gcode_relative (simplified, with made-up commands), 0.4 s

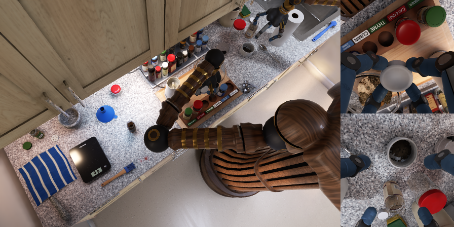R 581 -384 187, 14 15 -98, 98 13 16, 119, tips 0 -70 179, 70 0 179, 0 69 179, -69 0 179. L 477 195 230, 0 0 -100, -25 97 0, 49, tips 0 33 178, 34 0 178, 1 -36 178, -33 0 178. Base. Camera 167 689 1333, 25 -22 -94, -59 -81 3

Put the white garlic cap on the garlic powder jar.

T1 G91 G1 X48.3 Y-25.2 Z-56.1 A-0.1 B1.8 C1.3 S118.9
T2 G91 G1 X-0.3 Y-0.3 Z0.2 A0.0 B0.0 C0.0 S34.5
T2 M100 (ring) -0.7 1.5 -0.1
